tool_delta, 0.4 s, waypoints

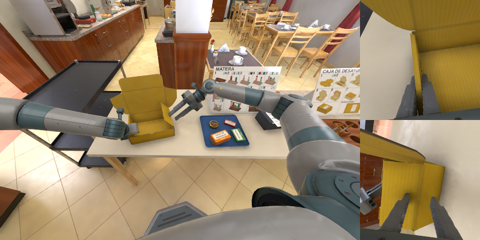R -36 517 494, -74 65 -18, 63 76 15, 46. L -286 578 426, -14 82 55, 97 0 24, 9. Base. Head -15 48. Camera 607, 0 74 67, 100 0 0

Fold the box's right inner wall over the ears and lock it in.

R499493527462500500501 L500500500500500500497 B500500500 E501500
